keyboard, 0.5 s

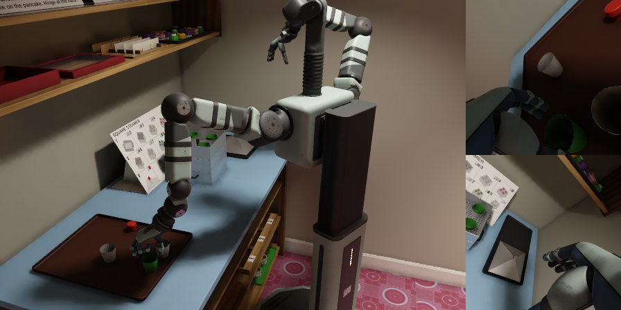R 181 345 1712, 1 100 -1, -66 1 75, 81, tips 13 -10 103, 18 89 104, 3 90 105, -11 90 102. L -282 793 1014, -1 100 0, 100 1 4, 58, tips 13 -4 105, 20 -75 105, 5 -74 106, -9 -34 56. Base. Camera 863, -1 42 91, 100 3 0

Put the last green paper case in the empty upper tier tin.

L> f16 x13 thumb 0 -6 0 index 0 6 0 middle 0 6 0
